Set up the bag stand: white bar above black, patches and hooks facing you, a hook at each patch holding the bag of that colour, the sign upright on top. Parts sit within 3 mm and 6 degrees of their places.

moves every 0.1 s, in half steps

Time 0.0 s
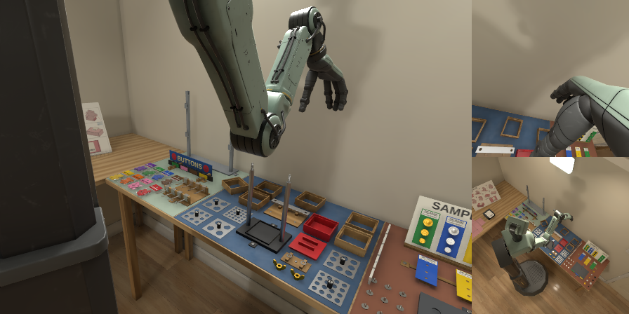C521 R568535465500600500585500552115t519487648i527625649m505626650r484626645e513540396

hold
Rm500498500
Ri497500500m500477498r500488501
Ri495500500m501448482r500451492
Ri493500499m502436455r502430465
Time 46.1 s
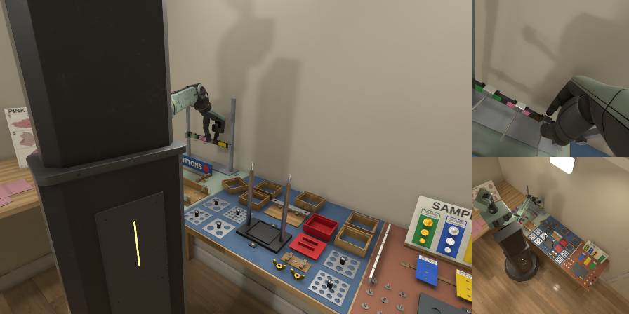C521 R474597564499600499569502572010t519535648i521575650m508553579r487550571e429539459

R500498500t500500501m500500505r500499507
R500482500t500501500m500500503r500500505
R499466497t500502500m500500503
R499462486499500497500t500502500i500499500r500500502
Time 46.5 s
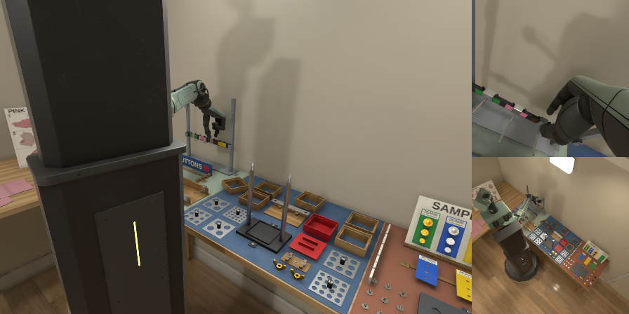C521 R474592564499600499569501572010t519535648i521577650m508552585r487549579e428539459

R498468470497502496500m500500503
R497474443496500495500t500501500m500500503
R497478418494500494500
R496490402494500494500m499501502
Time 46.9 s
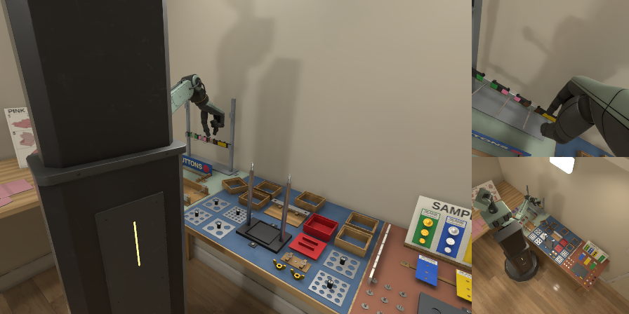C521 R474586549504600496570500572008t520536649i521576650m508552588r487549579e426545449

R497500398494500494500
R497512398493500496500
R498522399493500496500
R499530402494500494500
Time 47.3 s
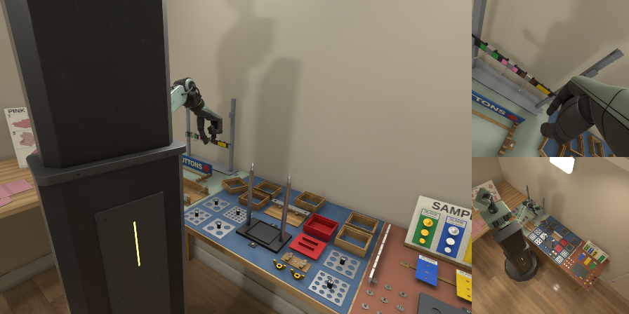C521 R473589526507599493570500572009t520536649i521576650m507553589r487549579e420552431

R501536402494500494500
R501544407494500494500
R500550409494500494500
R500554416494500494500
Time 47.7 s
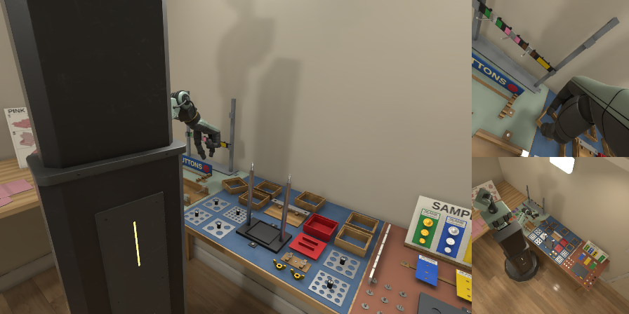C521 R474599506512599489570500572009t520536649i521576650m507553589r487549579e413556413

R502556426494500494500
R501546444496500495500
R500532466496500495500
R500518484
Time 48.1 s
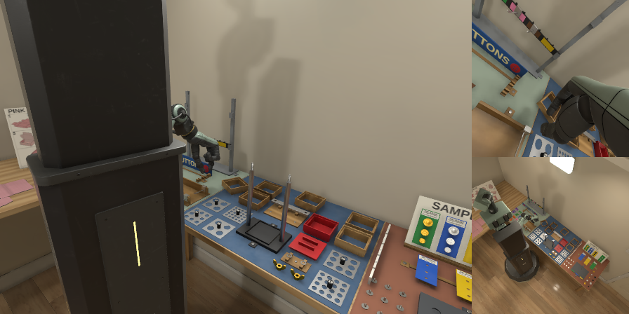C521 R474608495515598486569500572009t520536649i521576650m507553589r487549579e408557402

hold
hold
hold
R497518496
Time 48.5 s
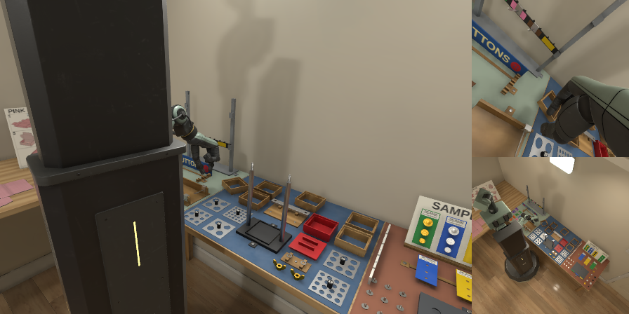C521 R474608494515598486569500572009t520536649i521576650m507553589r487549579e408557402

R496538495
R492558493
R492568493
R496558495
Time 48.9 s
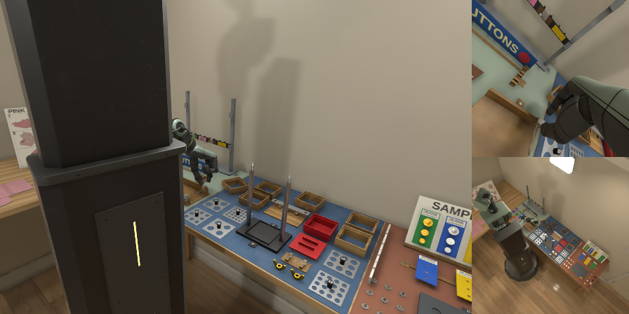C521 R473622493515598485570500572009t520536649i521576650m507553589r487549579e407557400

R499540497500500500500
R500520500
R500506500
hold
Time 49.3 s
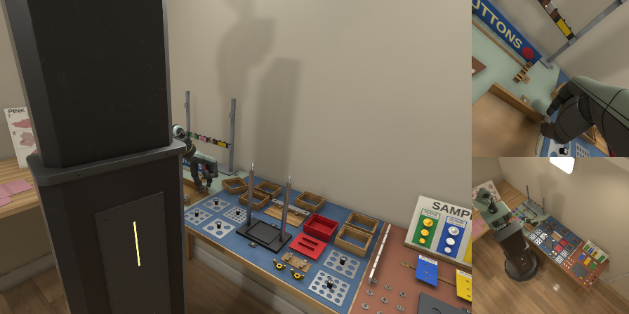C521 R473626493515598485570500572009t520536649i521576650m507553589r487549579e407557401

hold
Rt500503500i500498500
Rt500504500i500497500
Rt500504500i500496500
Rt500504500i500496500
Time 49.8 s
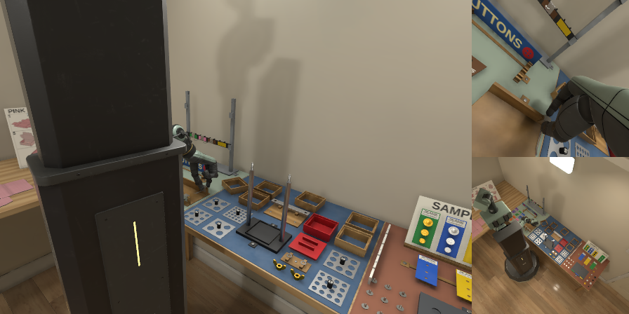C521 R473626493515598485570500572004t520539649i521573650m507553589r487549579e407557401

Rt500499500i500496500
Ri501496500
Ri501496500
Rt500501500i500500499
Rt500506499i500496499m500500499r500500499
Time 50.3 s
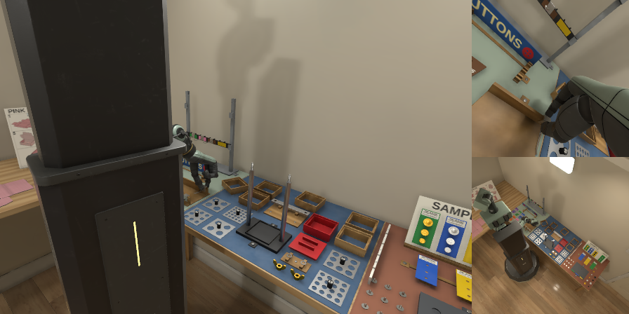C521 R473626493515598485570500572003t520538649i522569650m507553589r487549579e407557401

Rt501511497i501492497m501500496r500500496
Rt501513496i502488496
Rm500500496r500500496
R500490500m500500496r500500497
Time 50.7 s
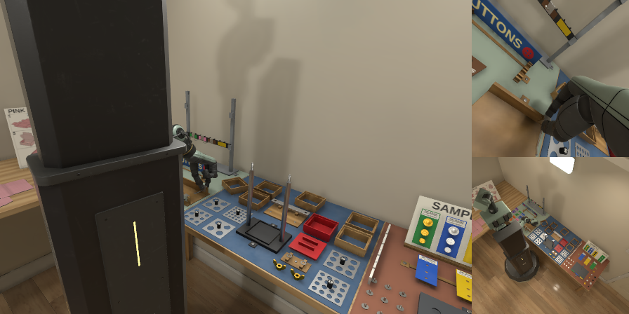C521 R473626493515598485570500572000t520541648i522568650m508553585r487549575e407557401

R500470500m500500496r500500497
R497460505m500500496r500501497
R495462513m500500496r500501497
R492462532
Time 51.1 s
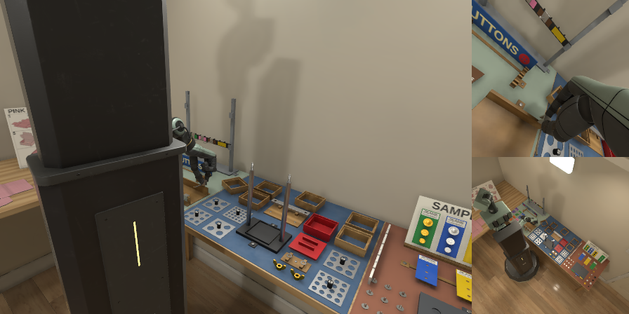C521 R472619494515598486569500572000t519541648i522568650m508553580r487550571e407557401

R487456557m500500497r500501497
R486450576499500502500
R488446585m500501497r500501498
R492446589
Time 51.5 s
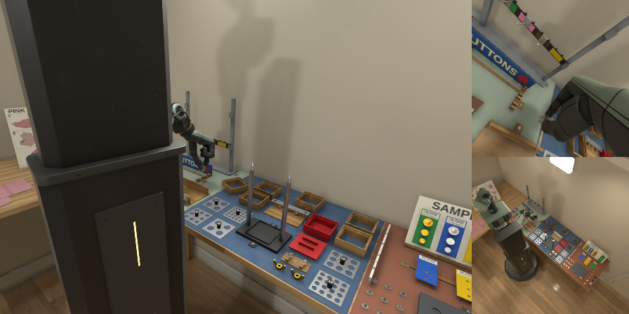C521 R469609507515598485570500572000t519541648i522568650m508553577r487551568e412556413

R499446590
R503448591
R509450592499500502500
R520454593
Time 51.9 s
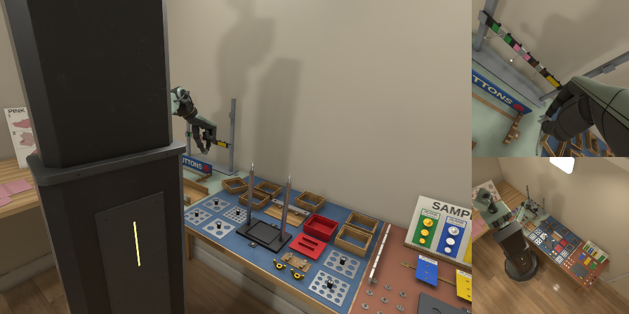C521 R470596530514598484570501572000t519541648i522568650m508554576r487551568e418552433

R533458591
R547466585500500500500
R559476576
R560486558
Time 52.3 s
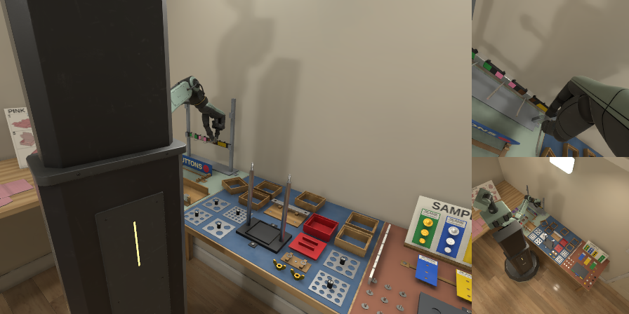C521 R480589549514598483570503572000t519541648i522568650m508554576r487551568e426543453

R550496534
R533502515
R514502503
hold
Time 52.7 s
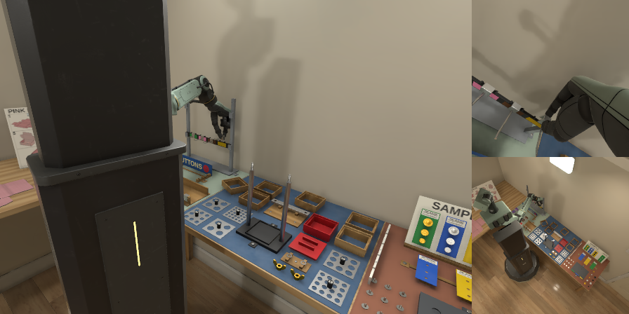C521 R487589554514598483570502572000t519541648i522568650m508554576r487551568e430538459

hold
R498500499500500500500
R500500500
R499506502
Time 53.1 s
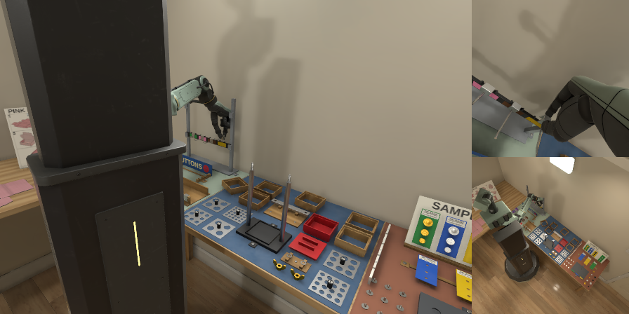C521 R487589554514598484570502572000t519541648i522568650m508554576r487551568e430538459

R499516502
R499524502
R500526500
R500524500
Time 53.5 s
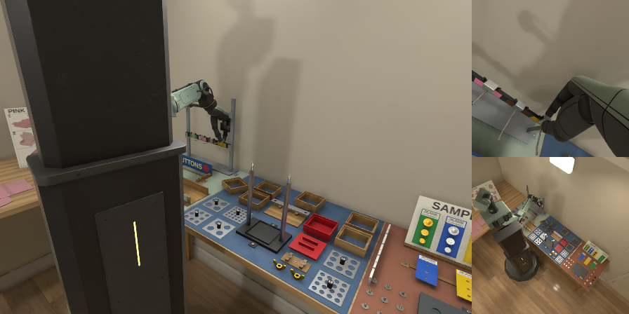C521 R487594554514598484570502572000t519541648i522568650m508554576r487551568e430538459

R500522500
R500514500
hold
hold
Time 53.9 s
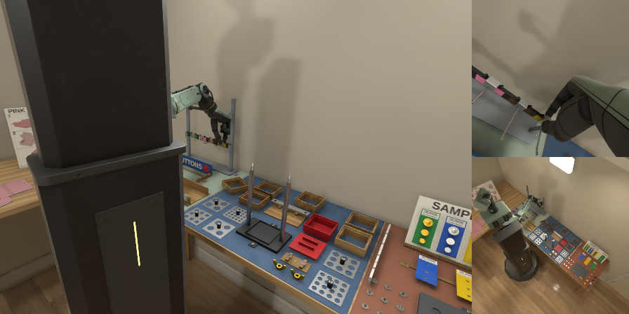C521 R487596555514598484570502572000t519541648i522568650m508554576r487551568e430538459

hold
R500502500t501508498i501491497
Rt500503499i500497499
Rt500499500i500501500
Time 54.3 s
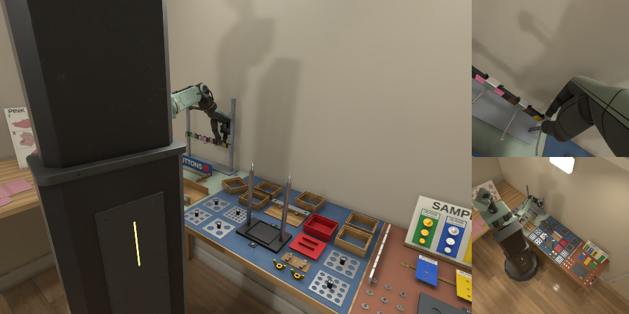C521 R487596555514598484570502572001t519541648i522568650m508554576r487551568e430538459

hold
Rt500499500i500501500
Ri500501500
Rt501497500i500503500
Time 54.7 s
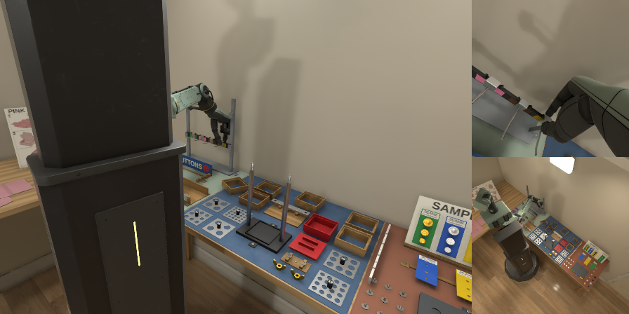C521 R487597555514598484570502572004t519539648i522570650m508554576r487551568e430538459

hold
Rt500497500
hold
R500496500
R500482500
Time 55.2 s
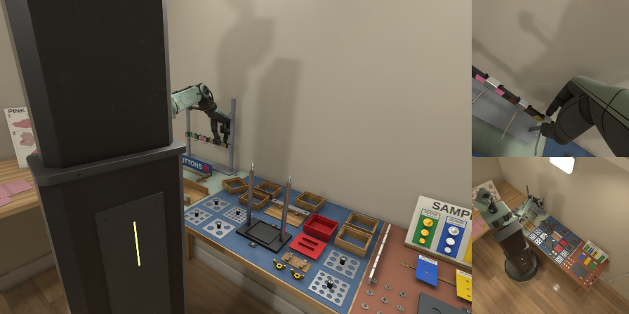C521 R487597555514598484570502572008t519536648i522572650m508554576r487551568e430538459

R498468499500498500500i499502500m500500502r500499504
R494470499500492500500t500501500i499503500m500498509r500498507
R484476500500486500500m500499506r500497508
R460472506498476499500m500497506r500499506
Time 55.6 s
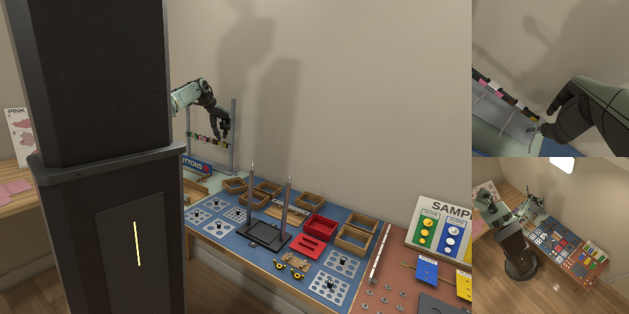C521 R486590555515598485565502576008t519537648i521575650m508552582r487549574e430539457

R437464511498466499500m500498505r500500505
R419460515498462499500
R411460517498462499500
R412462520498462499500m500501502
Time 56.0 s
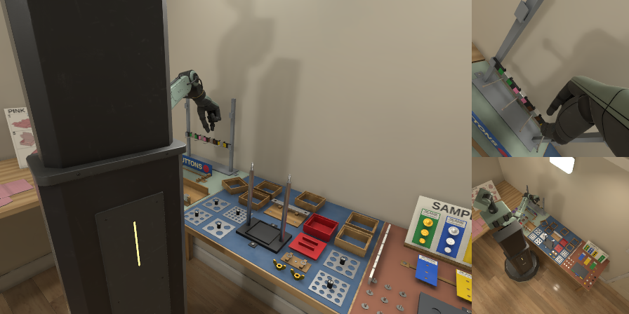C521 R469582558520597489542502591007t519537648i521576650m508550587r487549579e424542455

R411462525498462499500
R410464526498462499500
R410466531498462499500m500501501
R411468534497460501500m499501501
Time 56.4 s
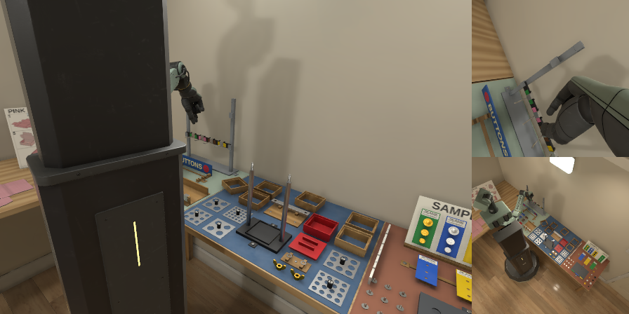C521 R449573564525597494514503599008t519537648i521576650m508551588r487549579e420542456

R414468537497460501500
R414470540498460499500m500501501
R415474543498458499500
R418476546498458499500
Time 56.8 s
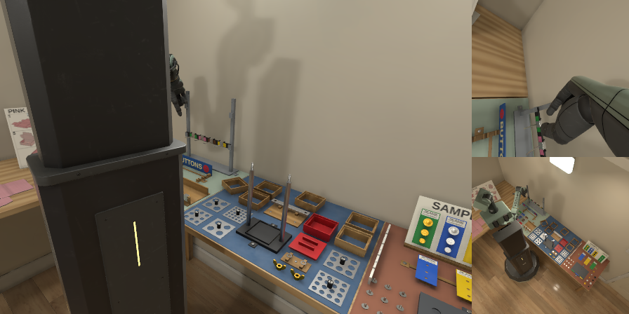C521 R430567573527596500482505598008t519537648i521576650m508552589r487549579e416538463

R419478552498458499500
R420480554498456499500
R422480555500456500500
R425480555500458500500
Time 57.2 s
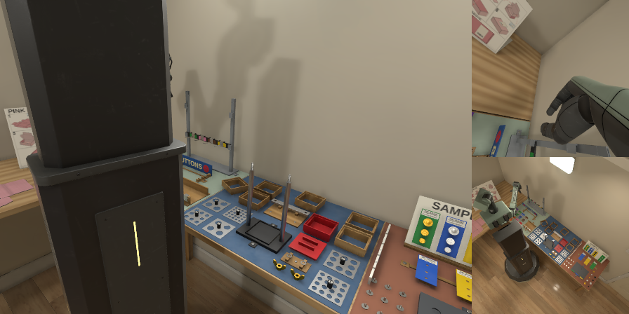C521 R412562585527596508450507587008t519537648i521576650m508552590r487549579e412529475

R431482551500462500500
R446484537500474500500
R462488523500484500500
R481494510501492503500
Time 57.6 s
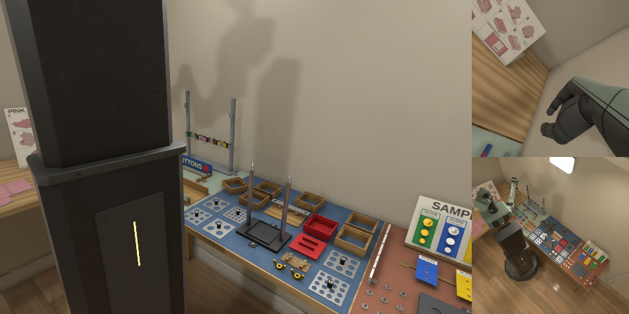C521 R400559594526596513433508574008t519537648i521576650m508552590r487549579e409519484

hold
hold
hold
hold
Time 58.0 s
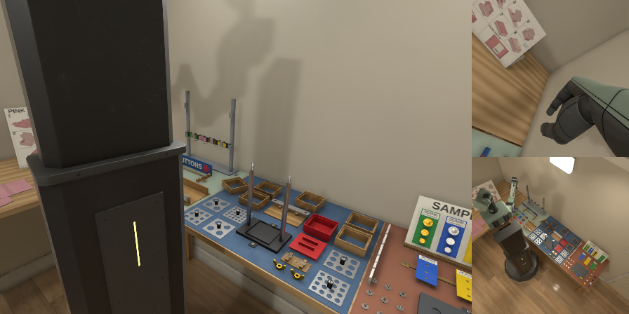C521 R399559594525596514432507573008t519537648i521576650m508552590r487549579e409519484

B497500500
B492500501
B485500501
B479500501
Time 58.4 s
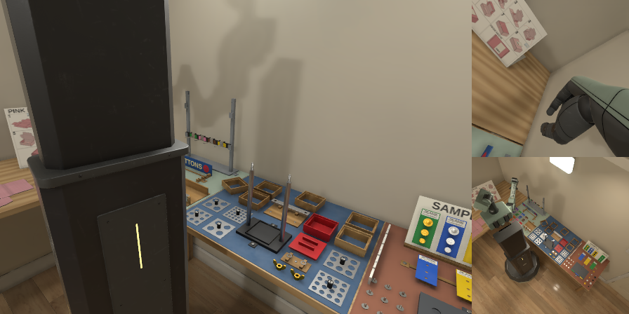C521 R400559592525596513432507573008t519537648i521576650m508552590r487549579e411519481

B474500502
B468500502
B463500503
B459500503
